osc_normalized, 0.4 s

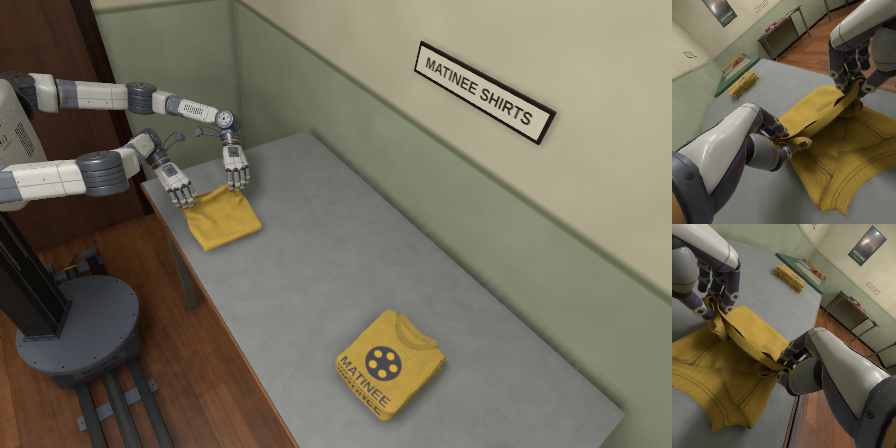R 541 13 87, 20 -11 -97, 60 -77 22, 4, tips 16 40 122, 21 58 125, 4 59 124, -13 55 122, -27 57 109. L 673 77 89, -4 -23 -97, -23 95 -22, 3, tips 16 -41 122, 21 -59 125, 4 -59 125, -13 -55 122, -28 -57 110. Base. Camera 806 -1032 1026, 15 69 -71, 99 -14 8

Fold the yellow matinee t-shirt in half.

[-0.051, 0.102, -0.166, 0.041, 0.017, -0.002, 1.00, 0.000, 0.000, 0.000, 0.000, 0.000, 0.000, 0.000, 0.000, 0.000, 0.000, 0.000, 0.000, 0.000, 0.000, 0.000, -0.047, 0.102, -0.165, 0.044, 0.022, 0.003, 1.00, 0.000, 0.000, 0.000, 0.000, 0.000, 0.000, 0.000, 0.000, 0.000, 0.000, 0.000, 0.000, 0.000, 0.000, 0.000, 0.000, 0.000, 0.000]
